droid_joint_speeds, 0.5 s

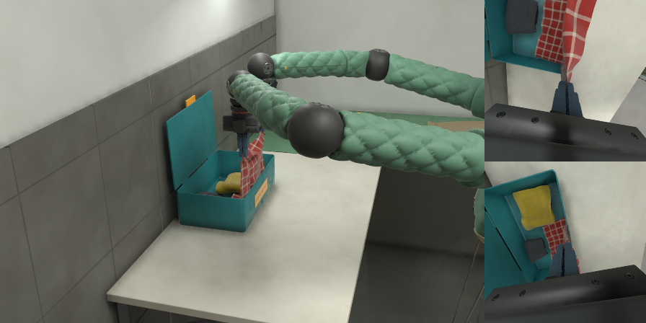R joints 99 19 -88 80 -83 96 -40, 872 31 275, 0 0 -100, -98 -19 0, 2. L joints 112 44 -107 95 106 -87 -31, 831 243 264, 0 0 -100, -98 -18 0, 2. Torso joints 598. Base. Camera 92 1622 855, 44 -82 -37, -88 -47 -3

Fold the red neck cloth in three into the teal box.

[-0.12, -0.18, -0.07, -0.41, -0.10, -0.12, -0.24, 1.00, -0.15, -0.17, -0.10, -0.35, -0.08, 0.07, -0.19, 1.00, 0.000, 0.000, 0.000, 0.000]
